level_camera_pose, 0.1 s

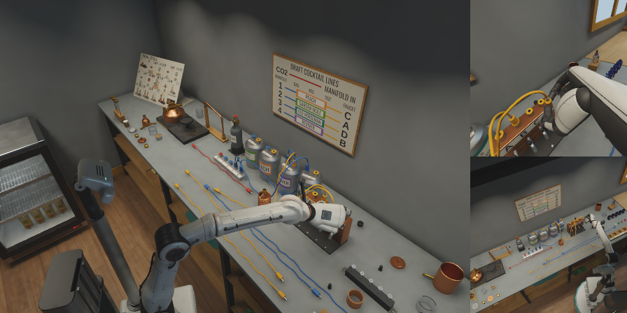R 342 995 898, 28 71 65, 93 -3 -36, 4, tips 24 49 154, 25 83 157, 9 65 87, -15 62 77, -32 61 70. Base. Camera 2029, -4 61 79, 100 6 0
R586749475528571565593497464004t500500500i500500500m500500500r500500500l500500500 B500500500

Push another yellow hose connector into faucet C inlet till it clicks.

R588752480530567568592499461000t502510496i502488493l501500500
